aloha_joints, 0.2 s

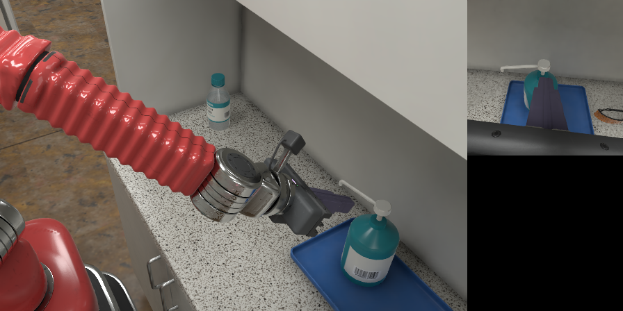R joints 40 7 115 77 31 83, 594 -302 269, 83 -5 -56, -6 -100 -1, 0. Camera 157 -666 857, 38 64 -66, 86 -51 0
[0.695, 0.124, 2.004, 1.340, 0.533, 1.455, 0.00]

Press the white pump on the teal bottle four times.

[0.670, 0.137, 2.002, 1.356, 0.501, 1.454, 0.00]
